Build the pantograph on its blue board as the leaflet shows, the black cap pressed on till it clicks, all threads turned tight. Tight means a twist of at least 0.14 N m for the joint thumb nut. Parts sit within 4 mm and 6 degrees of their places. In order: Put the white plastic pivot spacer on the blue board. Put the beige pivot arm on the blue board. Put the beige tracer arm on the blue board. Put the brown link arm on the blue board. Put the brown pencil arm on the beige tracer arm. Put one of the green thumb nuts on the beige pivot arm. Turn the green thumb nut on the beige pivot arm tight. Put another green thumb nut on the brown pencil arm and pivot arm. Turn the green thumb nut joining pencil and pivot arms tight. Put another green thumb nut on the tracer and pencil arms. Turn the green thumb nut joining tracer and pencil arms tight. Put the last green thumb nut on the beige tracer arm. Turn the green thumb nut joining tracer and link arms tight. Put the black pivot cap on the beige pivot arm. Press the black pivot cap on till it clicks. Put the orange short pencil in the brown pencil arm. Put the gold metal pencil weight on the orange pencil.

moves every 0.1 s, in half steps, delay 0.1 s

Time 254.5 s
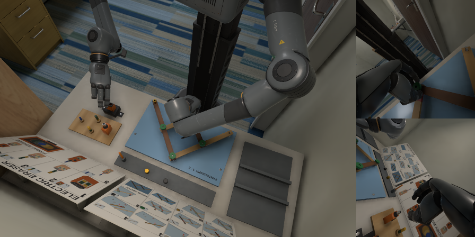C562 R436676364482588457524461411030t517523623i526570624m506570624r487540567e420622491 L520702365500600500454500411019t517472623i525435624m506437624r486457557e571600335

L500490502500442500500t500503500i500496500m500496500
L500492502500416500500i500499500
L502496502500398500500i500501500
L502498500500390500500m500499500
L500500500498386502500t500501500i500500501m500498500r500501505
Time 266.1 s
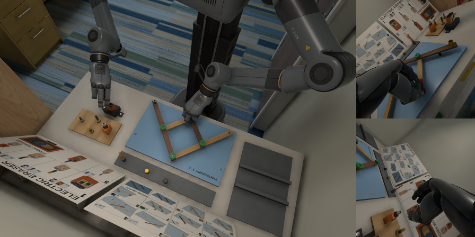C562 R436675364482588457524461411030t517523623i526570624m506570624r487540567e420622491 L520702365500600499572501569014t517469623i525438624m506437624r487460560e599601342

L498498498502576502500t502474490i499512496m500513494r500499498
L500500498502574502500
L498500498502574500500t502476491i499511496m500512495r500499499
L498500498500572500500t502477491i499510496m500511495r500499499
L500500498500554500500t502478492i499510497r500499499
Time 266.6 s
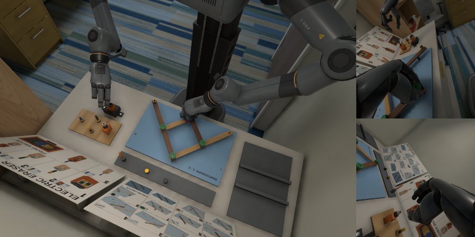C562 R436675364482588457524461411030t517523623i526570624m506570624r487540567e420622491 L520702365500600499600500507014t517469623i525438624m506438624r487459557e602591342

L500500498502536500500i499509497r500499499
L498498500502526500500t502477492i499510497
L500498498500524500500
L500500498500524500500t500484495i499507498m500508497
L500500500502524500500e505516505
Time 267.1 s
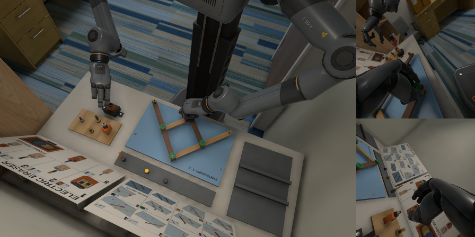C562 R436675364482588457524461411030t517523623i526570624m506570624r487540567e420622491 L520702365500600499596500471015t518469623i525438624m506437624r486457556e603592343

L498500500502524500500
L500500500500524500500t501481493i499509497m500510496
L498500500500526500500t501482494i499508497m500509496
L498500500500526500500t501483495i499507498
L500500500500524500500t501482494i499508498
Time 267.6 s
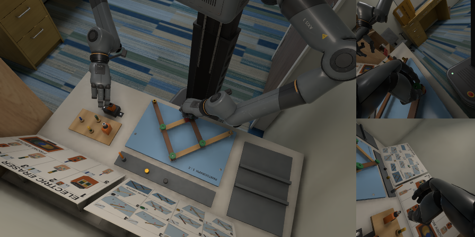C562 R436675364482588457524461411030t517523623i526570624m506570624r487540567e420622491 L520702365500600500586500449015t517469623i525438624m506437624r486457556e603595343

L500500498500526500500t502478492i499510497m500511495
L500500498500538500500t501481494i499508497m500510496
L498500500500550500500t501480493i499509497
L498500500500548500500t502478492i499510497m500511495
L500498500500540500500t502475490i499511496m500512494
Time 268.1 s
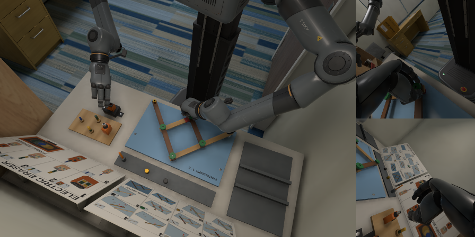C562 R436675364482588457524461411030t517523623i526570624m506570624r487540567e420622491 L520702364499600500565500424015t517469623i525438624m506437624r486457556e599597341

L500498500500536500500t502474490i499512496m500513494
L500500500500534498500
L498500500500534498500
L500500500500536500500
L500500500500536500500t500476491
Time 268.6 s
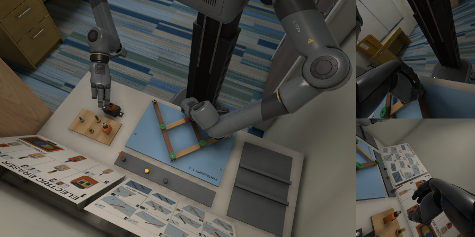C562 R436675364482588457524461411030t517523623i526570624m506570624r487540567e420622491 L520702364500600500536500407014t519469623i525438624m506438624r486457556e592599339

L500500500500534500500
L500498500500534500500t498477491i499512496m500511495
L500500500500534500500
L500500500500522500500
Lt497478492i499511496m500510496
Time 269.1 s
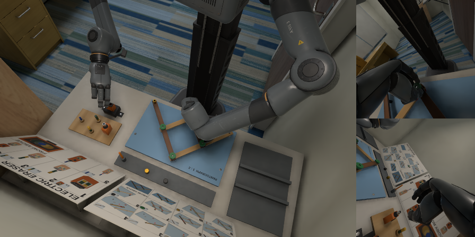C562 R436675364482588457524461411030t517523623i526570624m506570624r487540567e420622491 L520702364499600500505500400014t520469623i525437624m506438624r486457556e584600337

hold
Lt496478492
L500500502500500500500t497483494i499509497m500508496
L500500502500490500500t499494498i500503499m500503499
L500500500500480500500t500501500i500499500m500499500
L500498500500480500500t500501500i500499500m500499500e510490500
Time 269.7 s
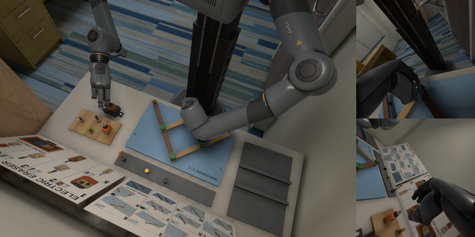C562 R436676364482588457524461411030t517523623i526570624m506570624r487540567e420622491 L520702364499600500505500400015t520469623i525437624m506438624r486457556e584600337

L500498502500486500500t500501500i500498500m500498500
L500496500t500502500i500498500m500498500
L500494500t499505500i500495500m500495500r500501502
L500484500t498505500r500501505
L498474500500498500500t497503500r500502506
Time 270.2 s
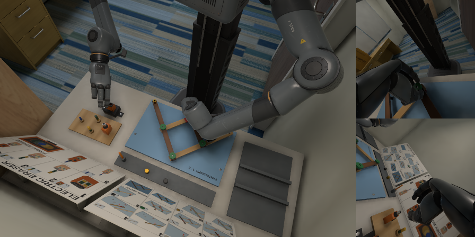C562 R436675364482588457524461411030t517523623i526570624m506570624r487540567e420622491 L520701364499600500516500401023t520473623i525433624m506434624r486458557e586598337

L491468495500482500500r500502506
L482468491500462500500r500501505
L469478487500442500500r500500504
L461492484500428500500
L458500481500422500500
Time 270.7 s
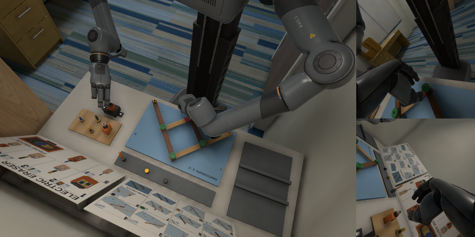C562 R436675364482588457524461411030t517523623i526570624m506570624r487540567e420622491 L516694363500600499541500409029t517476623i526430625m506431624r487460565e592594338

L458500481500420500500
L458500481500418502500
L458500483500420502500
L461500486500426500500
Re500500502 L460500489500432502500e404426472
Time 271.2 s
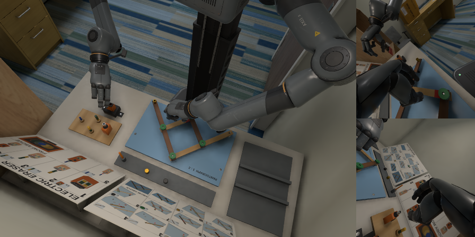C562 R436675364482588457524461411030t517523623i526570624m506570624r487540567e420622491 L505694357500600500592500461029t517476623i526430625m506431624r487460566e593591338

L459498487500432502500e384422477
L460498480498426500500e403450488
L466502477496428499500e438494496
L473506482497434496500e469522497
L480508489500448498500e493540497
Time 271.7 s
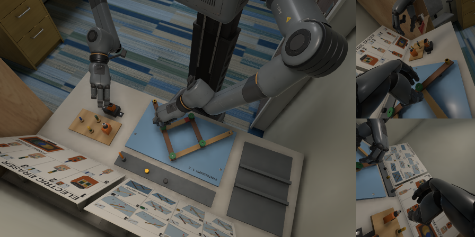C562 R435676364482588457524461411030t517523623i526570624m506570624r487540567e420623491 L493693353498600501597502526029t517476623i526430625m506431624r487460566e570578334

L485514494498464498500e502548500
L489514498498480498500e500536500
hold
hold
hold
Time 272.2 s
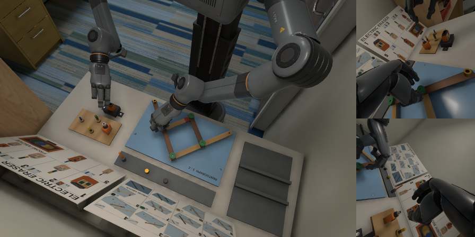C562 R436675364482588457524461411030t517523623i526570624m506570624r487540567e419623491 L490696352500600500585500553029t517476623i526430625m506431624r487460566e569586334

hold
L500512500e511522502
L500526498e515538504
L502530498e507532503
L502524500
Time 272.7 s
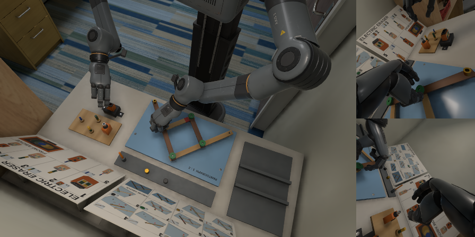C562 R436675364482588457524461411030t517523623i526570624m506570624r487540567e420622491 L489698351500600500585500553029t517476623i526430625m506431624r487460566e570590334

L500512500500498502500
L500504500
hold
hold
L502500500500502498500t500496500i500504500m500505500
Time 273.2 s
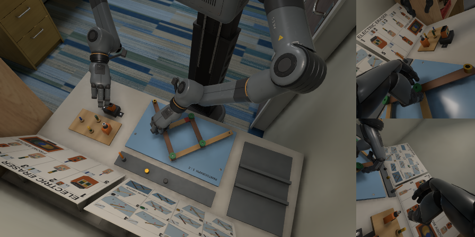C562 R436675364482588457524461411030t517523623i526570624m506570624r487540567e420622491 L490702351499600500584501554029t517476623i526430625m506431624r487460566e571593334

hold
L500500502500502500500t500496500i500505500m500505500
L500500502500504500500t500497500i500505500m500505500
Lt500497500i500505500
L502500500500504500500t500496499i500502499m500502499
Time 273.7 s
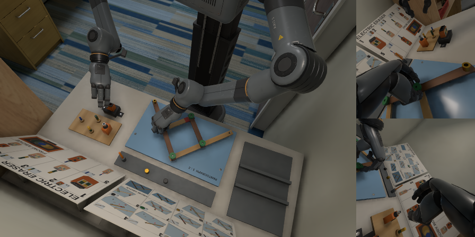C562 R436675364482588457524461411030t517523623i526570624m506570624r487540567e420622491 L490702351500600500586500551019t517472623i525436625m506437625r487460566e571593334

L500500500500504500500t501485496i500507498m500506497r500500498
L500500500500506500500t503474490i499512495m500511494r500500497
L500500500500512500500t503472489i499514495m500513494r500500497
L500498500500518500500t503472489i499515495m500514494r500500497
L500498500500522500500r500500497
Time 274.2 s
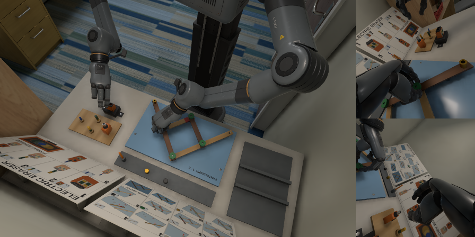C562 R436675364482588457524461411030t517523623i526570624m506570624r487540567e420622491 L490702351500600500589500545014t517469623i525437624m506438624r487460563e571593334

L500500500500526500500r500500497
L500500500500526500500r500500497e504492499
L500498500500524500500t500475490m500511495
L500498500500516500500t499476491i499514495r500499497
Lt498478492m500510496
